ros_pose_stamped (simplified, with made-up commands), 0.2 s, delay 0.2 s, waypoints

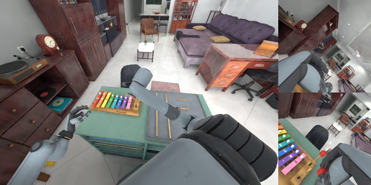R 495 -277 231, -1 0 -100, 86 -52 -1, 14, tips 16 30 124, 25 60 125, 6 60 124, -14 43 56. L 547 61 206, 17 -99 0, -98 -17 -8, 26, tips 17 -26 124, 25 -68 124, 6 -68 125, -13 -40 66. Base. Head -32 46. Camera 119 -43 681, 59 -37 -72, -53 -85 0
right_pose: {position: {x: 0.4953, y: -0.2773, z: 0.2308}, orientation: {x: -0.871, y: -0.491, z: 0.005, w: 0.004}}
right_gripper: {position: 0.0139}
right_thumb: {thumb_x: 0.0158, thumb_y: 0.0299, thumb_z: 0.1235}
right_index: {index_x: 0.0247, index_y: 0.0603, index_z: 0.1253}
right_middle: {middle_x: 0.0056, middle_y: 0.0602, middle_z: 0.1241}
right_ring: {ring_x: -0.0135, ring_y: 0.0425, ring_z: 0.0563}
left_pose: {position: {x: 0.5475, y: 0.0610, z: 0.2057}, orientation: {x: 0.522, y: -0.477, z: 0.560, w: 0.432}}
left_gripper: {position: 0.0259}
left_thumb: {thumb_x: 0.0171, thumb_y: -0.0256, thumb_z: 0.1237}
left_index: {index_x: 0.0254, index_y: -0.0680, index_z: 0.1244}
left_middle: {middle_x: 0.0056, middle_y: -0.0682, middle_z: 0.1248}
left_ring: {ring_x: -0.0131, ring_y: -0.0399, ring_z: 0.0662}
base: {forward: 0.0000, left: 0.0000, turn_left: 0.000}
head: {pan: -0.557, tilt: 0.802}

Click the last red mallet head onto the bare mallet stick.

right_pose: {position: {x: 0.5148, y: -0.2611, z: 0.2328}, orientation: {x: -0.856, y: -0.517, z: 0.003, w: 0.005}}
right_gripper: {position: 0.0000}
right_thumb: {thumb_x: 0.0202, thumb_y: 0.0571, thumb_z: 0.1135}
right_index: {index_x: 0.0237, index_y: 0.0452, index_z: 0.1193}
right_middle: {middle_x: 0.0056, middle_y: 0.0507, middle_z: 0.1197}
right_ring: {ring_x: -0.0134, ring_y: 0.0421, ring_z: 0.0566}
left_pose: {position: {x: 0.5470, y: 0.0608, z: 0.2053}, orientation: {x: 0.520, y: -0.480, z: 0.558, w: 0.434}}
left_gripper: {position: 0.0260}
left_thumb: {thumb_x: 0.0172, thumb_y: -0.0255, thumb_z: 0.1237}
left_index: {index_x: 0.0257, index_y: -0.0680, index_z: 0.1244}
left_ring: {ring_x: -0.0133, ring_y: -0.0401, ring_z: 0.0660}
head: {pan: -0.556, tilt: 0.802}
